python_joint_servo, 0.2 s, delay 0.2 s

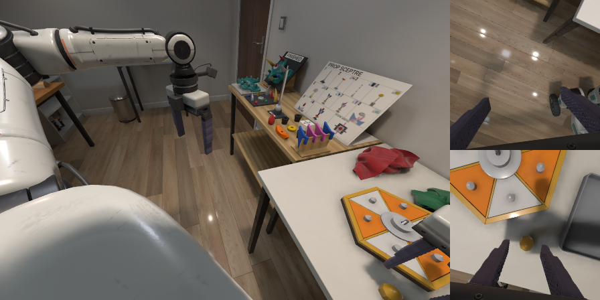R joints 98 41 -96 109 -85 87 -88, 430 -157 75, 1 0 -100, -41 -91 -1, 57. L joints -16 109 22 109 109 -88 25, 376 420 152, 0 0 -100, 0 -100 0, 128. Torso joints 269. Base. Camera 132 57 468, 56 52 -64, 68 -74 0
right.servo_j([1.707, 0.707, -1.671, 1.901, -1.488, 1.521, -1.537])
right.gripper.move(0.057)
left.servo_j([-0.279, 1.906, 0.379, 1.910, 1.903, -1.542, 0.444])
left.gripper.move(0.128)
torso.move(0.269)
base.move(0.000, 0.000, 0.000)

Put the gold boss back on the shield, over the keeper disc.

right.servo_j([1.684, 0.716, -1.681, 1.927, -1.502, 1.507, -1.568])
left.servo_j([-0.279, 1.906, 0.378, 1.911, 1.902, -1.541, 0.445])
